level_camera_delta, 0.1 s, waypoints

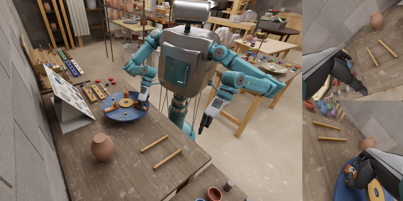R -24 611 713, 0 100 0, -40 0 -92, 13, tips 17 26 107, 18 65 108, 6 44 67. L 262 494 474, 0 100 1, 65 0 76, 72, tips 15 12 123, 16 -106 124, 6 -44 74. Base. Camera 706, 2 61 79, 100 -3 0

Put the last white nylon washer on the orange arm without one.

R500500500500498500510t500494500i499508499m500500505 L500501500500501500499t500499501i500501500m500500501 B500501500
